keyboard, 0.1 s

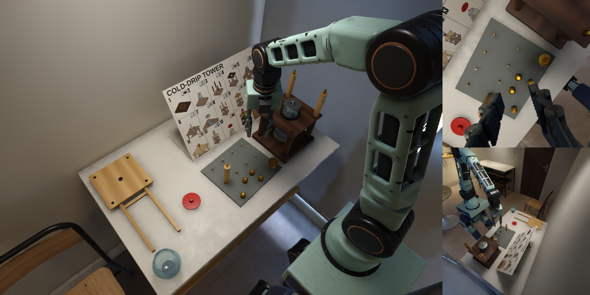R 122 681 587, 1 100 1, 100 -1 1, 40. Base. Camera 914, 1 80 60, 100 -1 0

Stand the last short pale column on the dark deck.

> a18 f10 s11
